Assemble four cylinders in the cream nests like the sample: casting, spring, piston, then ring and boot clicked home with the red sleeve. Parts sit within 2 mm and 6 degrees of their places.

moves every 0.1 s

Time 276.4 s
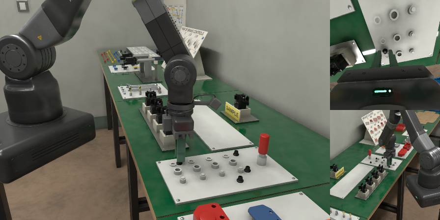C521 R510599417500600500511500401020e480455437

hold
hold
R499500501500500500487
hold
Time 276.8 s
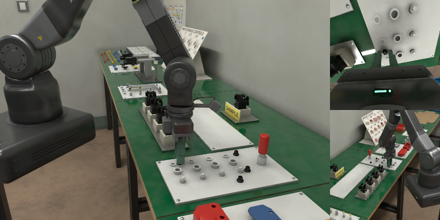C521 R510600416500600500511500401020e481455437

hold
R499499500
hold
hold
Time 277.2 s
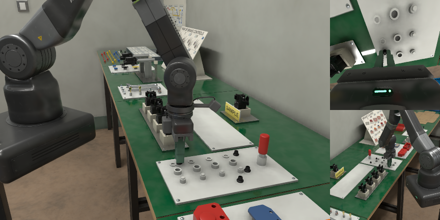C521 R510600416500600500511500401009e481455437

R499499500500500500497
hold
hold
R499491501
R499479501
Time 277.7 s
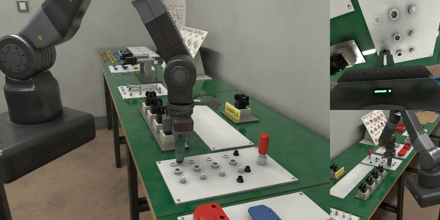C521 R510597417500600500511500401008e480454437

R499466500
R499458502
R497457511
R494463523
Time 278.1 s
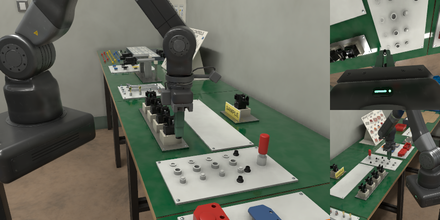C521 R509580420500600500511500401008e466444440

R491478536
R489493546
R488499550
R488500550
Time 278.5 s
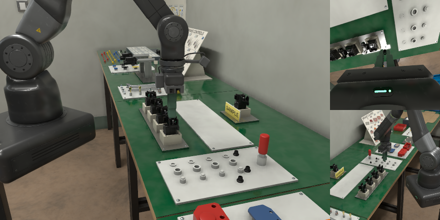C521 R505576440500600500511500401008e458439450

R488500550
R488500550
R488500550
R488500550
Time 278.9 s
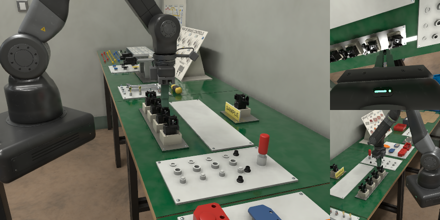C521 R500576462500600500511500401008e454437461

R488499550
R489499550
R489500550
R488500550
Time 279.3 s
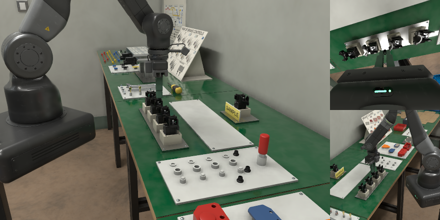C521 R496576484500600500511500401008e450438472

R488500550
R488500550
R489500550
R489501547
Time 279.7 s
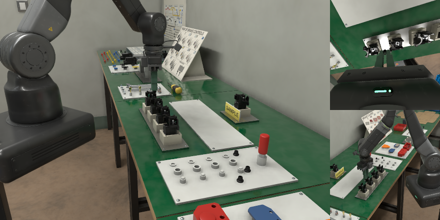C521 R491576506500600500511500401008e446439483

R491506535
R495511521
R498510509
R499507502
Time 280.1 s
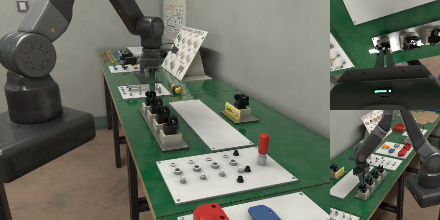C521 R489580514500600500511500401008e446443490

R499503499
hold
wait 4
R499499498
hold
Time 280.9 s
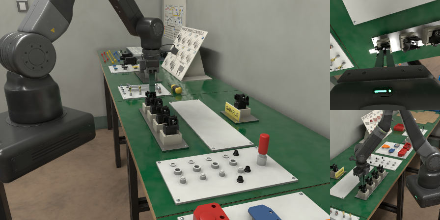C521 R489581514500600500511500401008e446443491

hold
hold
R500502500
R500503500
R500502499
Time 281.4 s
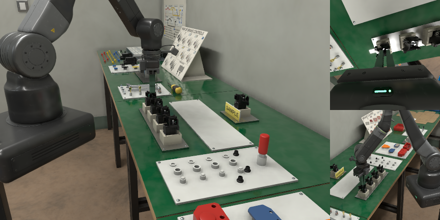C521 R489582514500600500511500401008e447444491

R500501499500500500509
hold
hold
hold
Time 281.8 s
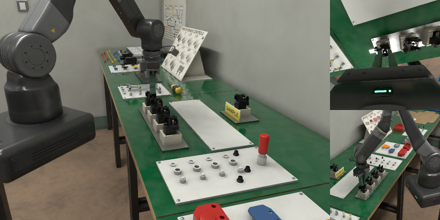C521 R489582514500600500511500401017e447444491

R499498499500500500503
R500491498
R503484494
R513487480
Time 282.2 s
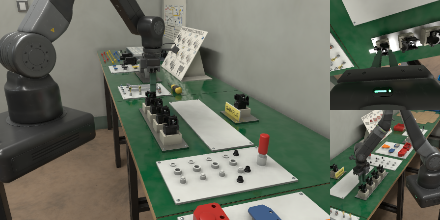C521 R490579513500600500511500401020e446442489

R524495466
R529499459
R530499457
R530499457
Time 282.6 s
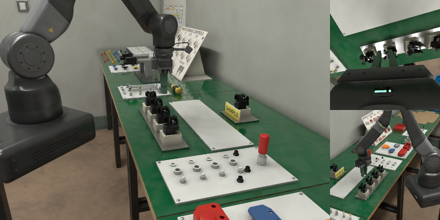C521 R502577496499600501511501401020e453442480

R530500457
R530502458
R530503458
R530507458
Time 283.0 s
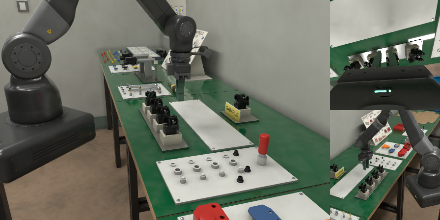C521 R515578477499600501511501401020e462444471

R530510458
R529512459
R529511459
R529511459
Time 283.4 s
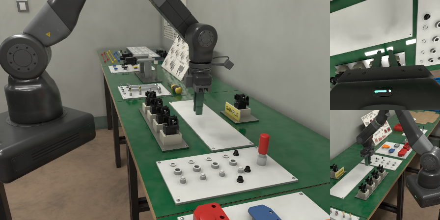C521 R529583459499600501511501401020e474450462

R529512459
R528512459
R528511459
R528511461
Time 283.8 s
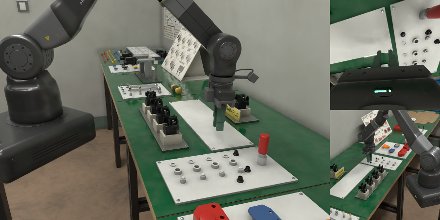C521 R542589440499600501511501401020e484459452

R526510464
R519507473
R511504483
R505502492
